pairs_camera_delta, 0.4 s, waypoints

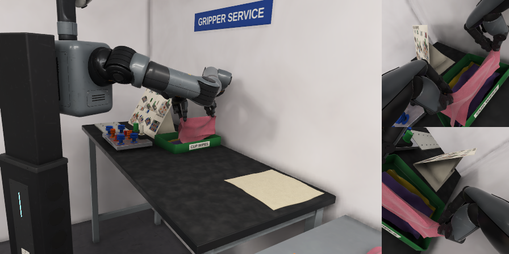R 98 -67 1488, 12 93 36, -60 -22 77, 0, tips 15 30 123, 23 43 122, 6 44 122, -14 43 56. L -34 -44 1383, 13 93 34, 28 30 -91, 0, tips 18 -35 123, 24 -49 124, 6 -46 124, -14 -43 56. Base. Camera 452, 4 -97 -24

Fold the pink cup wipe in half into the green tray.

R: position x=+0 y=+0 z=+0 thumb thumb_x=+7 thumb_y=+34 thumb_z=-14 index index_x=-1 index_y=-13 index_z=-7 middle middle_x=+0 middle_y=-11 middle_z=-7 ring ring_x=+0 ring_y=+0 ring_z=+0 | L: position x=+0 y=+0 z=+0 thumb thumb_x=+3 thumb_y=-32 thumb_z=-15 index index_x=-2 index_y=+19 index_z=-9 middle middle_x=+0 middle_y=+14 middle_z=-9 ring ring_x=+0 ring_y=+1 ring_z=+1 | base forward=+0 left=+0 turn_left=+0.0
